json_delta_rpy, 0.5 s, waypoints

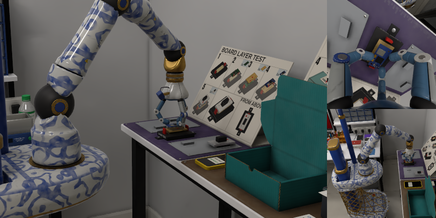R 508 48 39, -2 -6 -100, 11 99 -6, 37, tips 0 -27 133, 22 14 132, -22 14 132. Camera -503 -1417 558, 53 81 -25, 84 -55 1

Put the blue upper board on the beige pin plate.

{"arm": {"position": {"x": 0.2, "y": 0.1, "z": -3.8}, "grip": 0.16, "thumb": {"thumb_x": 0.0, "thumb_y": 3.2, "thumb_z": -1.4}, "index": {"index_x": 0.0, "index_y": -2.6, "index_z": -0.2}, "middle": {"middle_x": 0.4, "middle_y": -1.9, "middle_z": -0.4}}}
